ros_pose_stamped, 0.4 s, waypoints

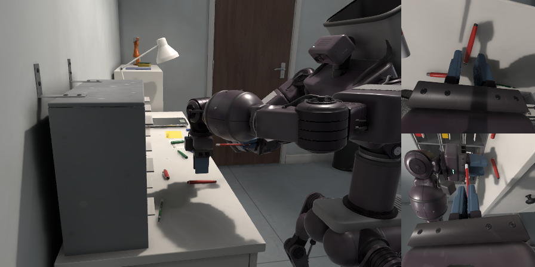R 602 68 110, 96 27 -10, -2 -26 -96, 5. L 747 119 53, -1 0 -100, 1 100 0, 25. Camera 911 946 392, -18 -95 -27, -98 18 2
right_pose: {position: {x: 0.6021, y: 0.0684, z: 0.1099}, orientation: {x: -0.642, y: 0.370, z: -0.468, w: 0.481}}
right_gripper: {position: 0.0045}
left_pose: {position: {x: 0.7470, y: 0.1193, z: 0.0527}, orientation: {x: -0.006, y: -1.000, z: -0.001, w: 0.005}}
left_gripper: {position: 0.0247}

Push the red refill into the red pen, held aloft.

right_pose: {position: {x: 0.6021, y: 0.0686, z: 0.1102}, orientation: {x: -0.642, y: 0.370, z: -0.468, w: 0.481}}
right_gripper: {position: 0.0000}
left_pose: {position: {x: 0.7492, y: 0.1217, z: 0.0124}, orientation: {x: -0.022, y: -1.000, z: -0.001, w: 0.003}}
